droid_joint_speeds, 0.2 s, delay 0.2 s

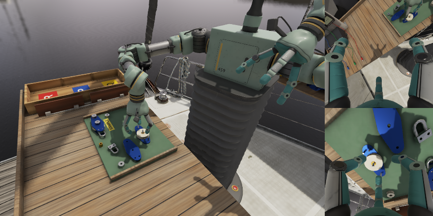R joints 75 42 -81 106 -137 110 -79, 480 -196 930, 0 2 -100, 29 -96 -2, 66, tips 0 -41 147, 35 21 147, -36 20 146. L joints 104 52 -46 141 -118 125 -63, 357 182 1256, 52 -28 -81, -39 -92 7, 142, tips 0 82 147, 71 -41 147, -71 -41 147. Torso joints 414. Base. Camera 870 279 1465, -62 -54 -57, -68 73 5

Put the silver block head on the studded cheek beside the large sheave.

[-0.12, -0.30, 0.29, -1.10, 0.11, -0.20, -0.24, 0.52, 0.000, 0.000, 0.000, 0.000, 0.000, 0.000, 0.000, 0.000, 0.000, -0.02, 0.00, 0.01, 0.03, 0.00, -0.01, 0.02, 0.00, 0.000, 0.000, 0.000, 0.000, 0.000, 0.000, 0.000, 0.000, 0.000, 0.007, 0.000, 0.000, 0.00]
